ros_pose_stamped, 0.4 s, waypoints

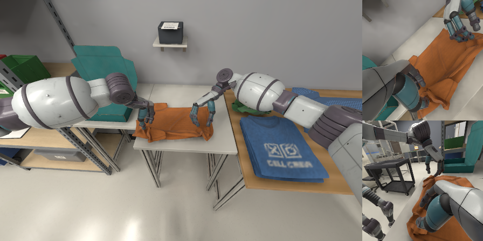R 667 -112 63, -64 0 -77, 0 100 1, 32, tips 21 32 153, 30 84 155, 6 84 154. L 660 175 70, -22 8 -97, -93 30 23, 33, tips 21 -31 153, 30 -84 154, 6 -85 155. Base. Head 0 48. Camera 217 0 584, 67 0 -74, 0 -100 0
right_pose: {position: {x: 0.6667, y: -0.1119, z: 0.0629}, orientation: {x: 0.001, y: -0.940, z: -0.003, w: 0.342}}
right_gripper: {position: 0.0320}
right_thumb: {thumb_x: 0.0214, thumb_y: 0.0319, thumb_z: 0.1534}
right_index: {index_x: 0.0301, index_y: 0.0843, index_z: 0.1546}
right_middle: {middle_x: 0.0055, middle_y: 0.0844, middle_z: 0.1541}
left_pose: {position: {x: 0.6596, y: 0.1751, z: 0.0701}, orientation: {x: 0.585, y: -0.803, z: -0.097, w: 0.066}}
left_gripper: {position: 0.0328}
left_thumb: {thumb_x: 0.0215, thumb_y: -0.0312, thumb_z: 0.1532}
left_index: {index_x: 0.0297, index_y: -0.0843, index_z: 0.1545}
left_middle: {middle_x: 0.0059, middle_y: -0.0846, middle_z: 0.1545}
base: {forward: 0.0000, left: 0.0000, turn_left: 0.000}
head: {pan: 0.000, tilt: 0.839}

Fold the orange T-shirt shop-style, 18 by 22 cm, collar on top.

right_pose: {position: {x: 0.7228, y: -0.1255, z: 0.0981}, orientation: {x: -0.057, y: -0.986, z: -0.002, w: 0.159}}
right_gripper: {position: 0.0364}
right_thumb: {thumb_x: 0.0213, thumb_y: 0.0297, thumb_z: 0.1534}
right_index: {index_x: 0.0301, index_y: 0.0876, index_z: 0.1546}
right_middle: {middle_x: 0.0055, middle_y: 0.0877, middle_z: 0.1541}
left_pose: {position: {x: 0.6436, y: 0.1806, z: 0.0991}, orientation: {x: 0.407, y: -0.912, z: -0.039, w: 0.021}}
left_gripper: {position: 0.0370}
left_thumb: {thumb_x: 0.0213, thumb_y: -0.0290, thumb_z: 0.1532}
left_index: {index_x: 0.0297, index_y: -0.0865, index_z: 0.1545}
left_middle: {middle_x: 0.0059, middle_y: -0.0872, middle_z: 0.1545}
base: {forward: 0.0000, left: 0.0002, turn_left: 0.000}
